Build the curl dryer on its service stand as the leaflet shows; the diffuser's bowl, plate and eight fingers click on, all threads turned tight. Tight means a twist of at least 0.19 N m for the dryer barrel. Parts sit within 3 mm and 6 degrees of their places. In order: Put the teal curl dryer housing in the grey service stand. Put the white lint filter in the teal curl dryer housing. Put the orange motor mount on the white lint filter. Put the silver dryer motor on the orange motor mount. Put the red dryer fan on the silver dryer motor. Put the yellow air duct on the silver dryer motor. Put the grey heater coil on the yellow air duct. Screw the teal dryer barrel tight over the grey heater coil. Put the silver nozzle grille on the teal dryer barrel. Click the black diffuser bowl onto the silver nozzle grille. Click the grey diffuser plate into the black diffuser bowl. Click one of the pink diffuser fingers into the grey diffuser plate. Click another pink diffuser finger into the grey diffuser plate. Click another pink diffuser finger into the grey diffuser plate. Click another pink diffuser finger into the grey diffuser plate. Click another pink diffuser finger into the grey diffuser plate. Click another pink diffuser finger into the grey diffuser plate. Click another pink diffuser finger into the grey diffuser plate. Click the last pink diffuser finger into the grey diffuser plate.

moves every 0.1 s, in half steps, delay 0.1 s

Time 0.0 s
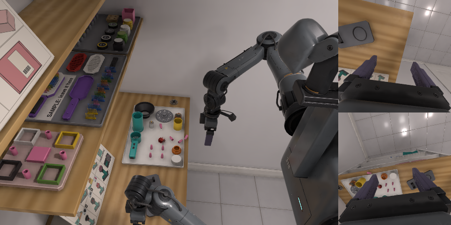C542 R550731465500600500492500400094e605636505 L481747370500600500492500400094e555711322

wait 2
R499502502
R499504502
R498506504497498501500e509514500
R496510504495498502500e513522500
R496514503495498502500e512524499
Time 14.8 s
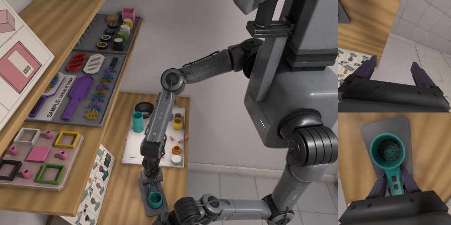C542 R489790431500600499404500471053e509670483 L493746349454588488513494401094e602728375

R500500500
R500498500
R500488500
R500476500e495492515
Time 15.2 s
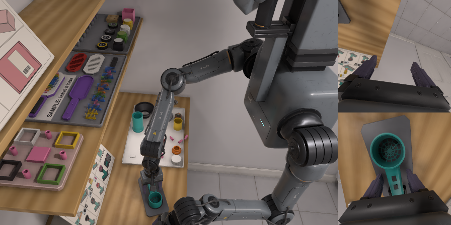C542 R489789432501600499404500471063e509669483 L493746349454588488513494401094e602728375

R500460504500502500500e492488530
R507448513500504500500e487474540
R522446536500512500500
R540452563500522500500
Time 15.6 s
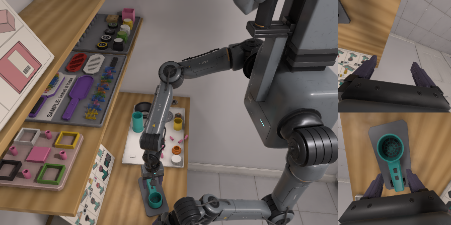C542 R490780433500600499404500474063e506666489 L493746349453588489513494401094e602728375

R552462580503526499500
R556472584501528498500
R558488585500526500500
R559504588500524500500
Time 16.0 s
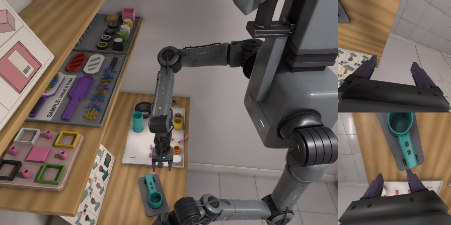C542 R501772451500600499400500494063e505660509 L493746349453588489513494401094e602728375

R558524585501522498500
R552538580501518498500
R546546568501514498500
R538546555500510500500
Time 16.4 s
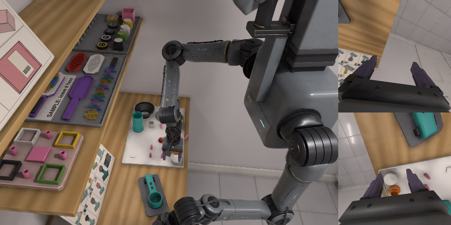C542 R513778469500600500400500509063e510663527 L493746349454588489513494401094e602728375

R526536538500506500500
R513522522
R504510509500502500500
hold
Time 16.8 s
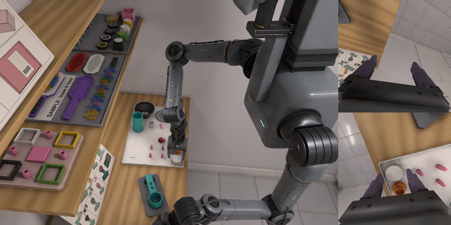C542 R518785477500600500401500513063e515667534 L493746349453588489513494401094e602728375

hold
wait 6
R499506497
R501514498502500501500
R500516500
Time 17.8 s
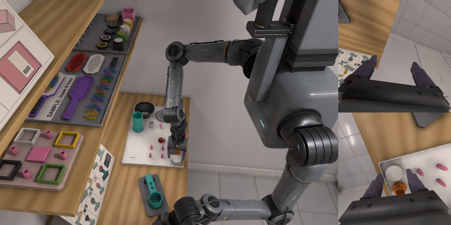C542 R518785476500600500401500514063e515667534 L493746349453588488513494401094e602728375

R500514500
R499508502
R500504500
hold
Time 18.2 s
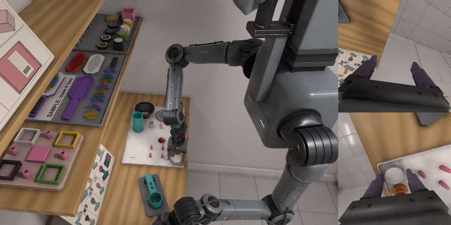C542 R518788476500600500401500514063e515669533 L493746349454588488513494401094e602728375

hold
hold
R500500500500498500460
R500500500500498500460
R500500500500500500460
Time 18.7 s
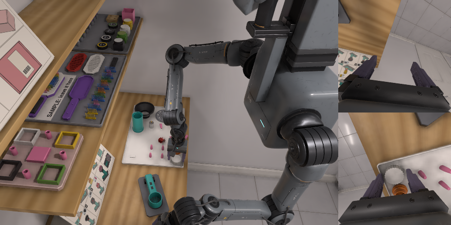C542 R518788476500600500401500513063e515669533 L493746349454588488513494401094e602728375

R500500500500500500460
R500500500500500500490
R500500500500500500490
R500492500500500500490
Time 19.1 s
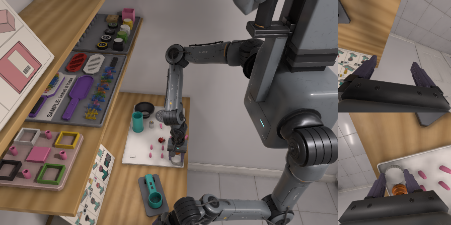C542 R518788476500600500401500513050e515669533 L493746349453588488513494401094e602728375

R501482498
R494468486
R483456462500498500500
R473450437e471474450
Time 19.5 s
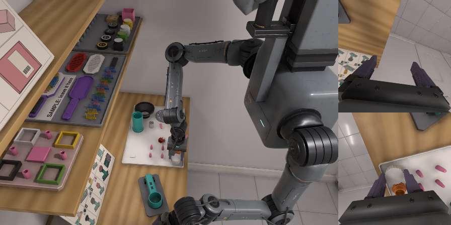C542 R517783474500600500401500513050e514667533 L493746349454588489513494401094e602728375

R465452418500496500500
R461454409500496500500
R462456407501496498500
R461462404500496500500
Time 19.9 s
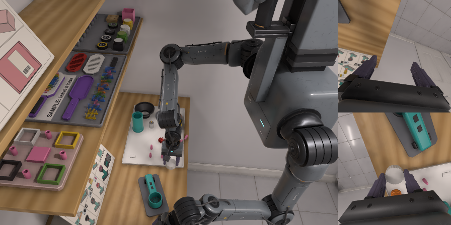C542 R510772456500600500400500510050e508662520 L493746349453588488513494401094e602728374

R460472402500496500500
R458488401500496500500
R456502400499496502500
R462514407499496502500
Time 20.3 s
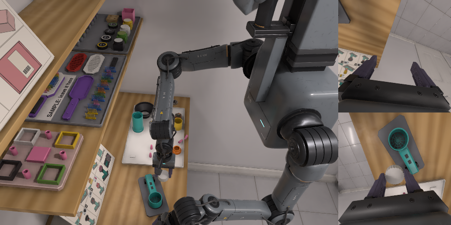C542 R500768434500600500400500507050e505661500 L493746349454588488513494401094e602728374

R468522417
R474524436500498500500
R482516460
R490510479
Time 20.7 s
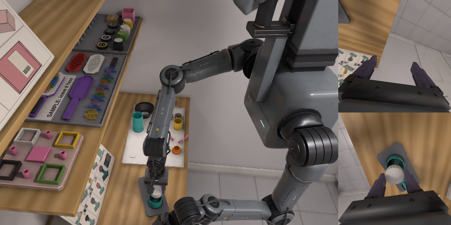C542 R494772418500600501400500505050e508665480 L493746349454588488513494401094e602728374

hold
hold
hold
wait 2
R500508500
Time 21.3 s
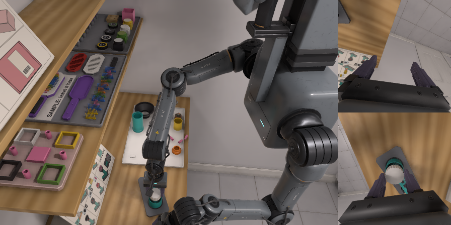C542 R493773416500600500400500505050e509666477 L493746349453588488513494401094e602728375

R500516500
R500524500
R500530500
R500526500
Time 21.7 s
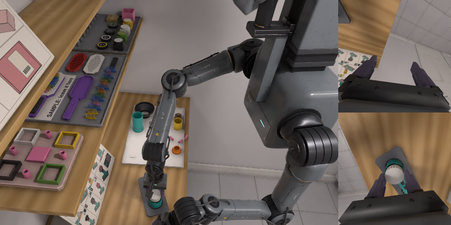C542 R493776416500600500400500505050e510668476 L493746349453588488513494401094e602728375

R500518500499500502500
R499510502
hold
R500500500
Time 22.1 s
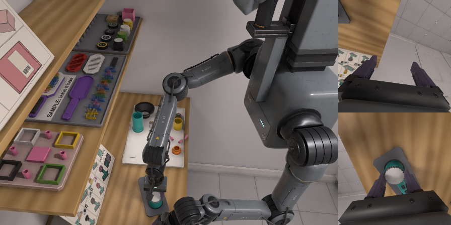C542 R493781416499600500400499505050e511670475 L493746349454588488513494401094e602728375

hold
R500500500500500500513
hold
hold
hold
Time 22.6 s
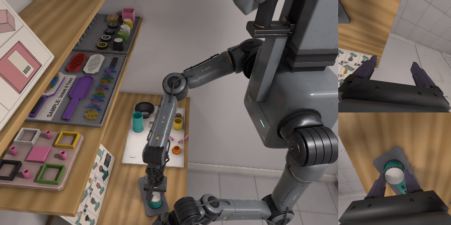C542 R493781416499600500400499505051e511670475 L493746349453588488513494401094e602728375

hold
hold
R500498500
R500488500
R502476505500502500500
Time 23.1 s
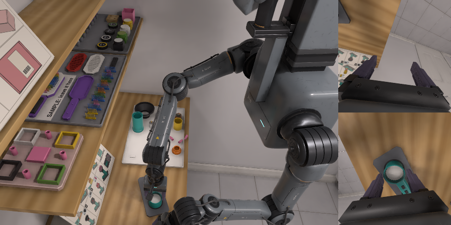C542 R493780416499600500400499505063e511670475 L493746349454588488513494401094e602728375

R511474532500514500500
R521480564500528500500
R529490590501538498500
R534500602501544498500
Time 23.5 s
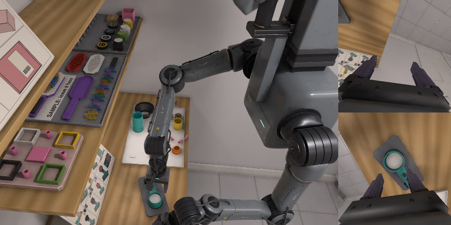C542 R496775426499600500402499520063e508667485 L493746349453588489513494401094e602728375

R537508606500546500500
R537508606500546500500e509504607
R537508606498546499500e516500606
R537506606498546499500
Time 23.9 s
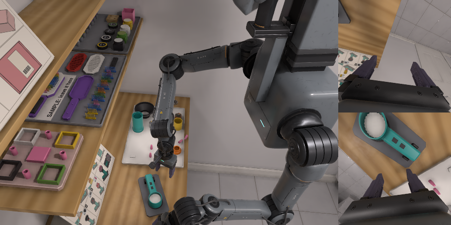C542 R504776449499600500415499552063e508669509 L493746349453588489513494401094e602728375

R537508608501546498500
R537508606501546498500
R537508606500546500500
R537510606500544500500
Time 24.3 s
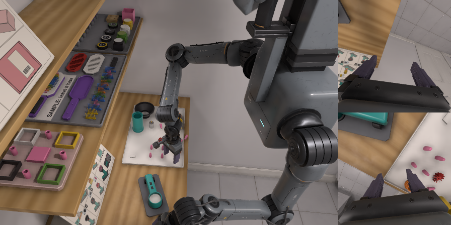C542 R512778473500600500439500579063e515669533 L493746349453588489513494401094e602728375

R533516595501540498500
R526522578501534498500
R516524548500522500500
R510522525500510500500
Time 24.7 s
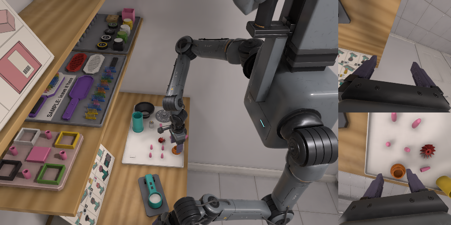C542 R519782492500600500464500593063e527669551 L493746349453588489513494401094e602728375

R503514508
hold
hold
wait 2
R500510500499502502485
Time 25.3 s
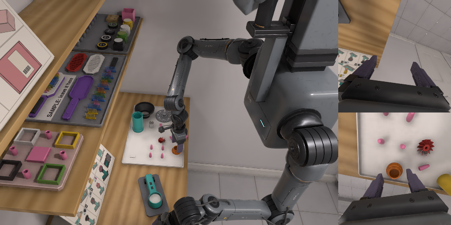C542 R519784494500600500466500594063e529670553 L493746349453588488513494401094e602728375

R500520500
R500524500
R498522499
R500512500
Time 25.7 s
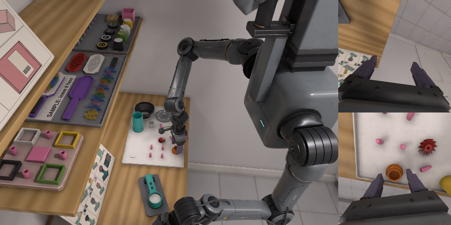C542 R519788494500600500467500594057e529671552 L493746349454588488513494401094e602728375

hold
R500500500
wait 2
R500500500500500500460
R500500500500500500460
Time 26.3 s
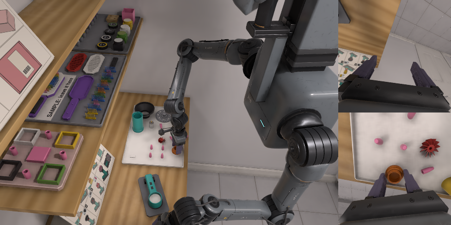C542 R519789494500600500467500594048e529672552 L493746349454588488513494401094e602728375

R500500500500500500460
R500500500500500500460
R500500500500500500490
R500500500500500500490
R500494500500500500490e495492497
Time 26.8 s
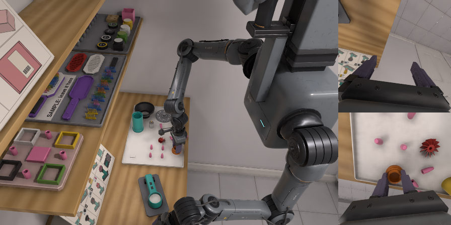C542 R519789494500600500467500594035e529672552 L493746349453588488513494401094e602728375

R499480497
R492468480
R484460456
R474456427
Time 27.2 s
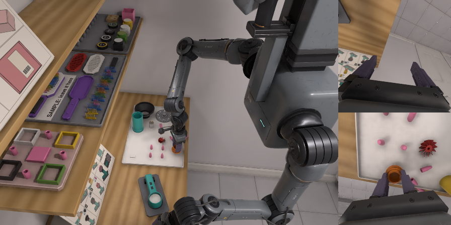C542 R519785493499600500467500594035e528670552 L493746349453588489513494401094e602728375

R468460408501498498500
R465464400
R466466398500498500500
R466466398e456494409
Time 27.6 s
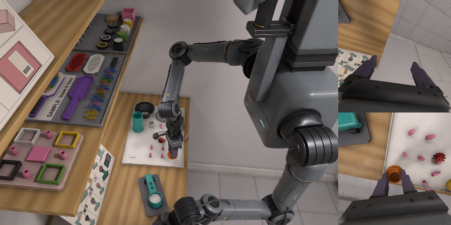C542 R512776474500600500466500594035e518670538 L493746349453588488513494401094e602728374

R465464395e460490406
R463470394e468494403
R463480394500498500500e476498401
R463492394e484502394
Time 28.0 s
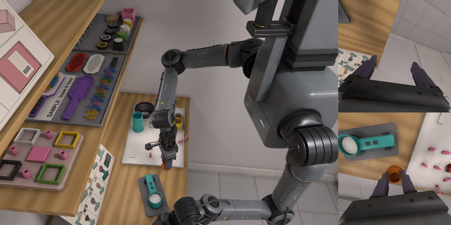C542 R504769451500600500465500594035e509669517 L493746349454588488513494401094e602728374

R464504393e493506389
R468516399
R471526411499498502500
R476526432
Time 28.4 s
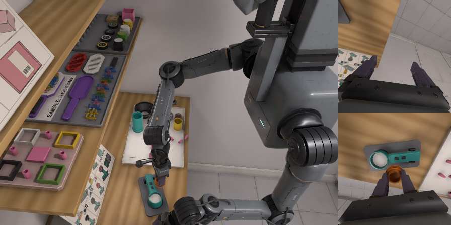C542 R497770427500600500465500594035e508670493 L493746349454588488513494401094e602728374

R486518457
R491510478
hold
hold
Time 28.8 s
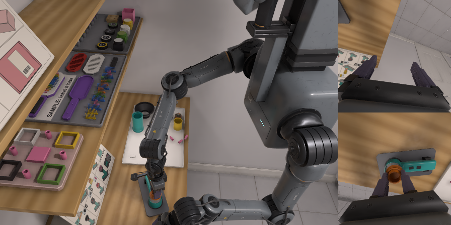C542 R493774416500600500464500593035e510672480 L493746349454588488513494401094e602728375

hold
hold
hold
R500506500
R501514498
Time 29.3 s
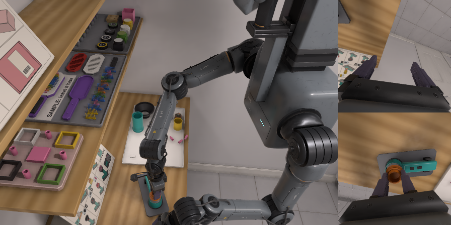C542 R493774416500600499464500593035e510672480 L493746349453588488513494401094e602728375

R503522499
R503526499501500503500
R500522500
R498516499
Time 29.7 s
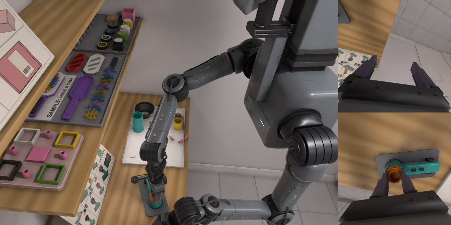C542 R493779416499600500464500593035e512675479 L493746349453588488513494401094e602728375

R497510501
hold
hold
R500502500500500500513
hold
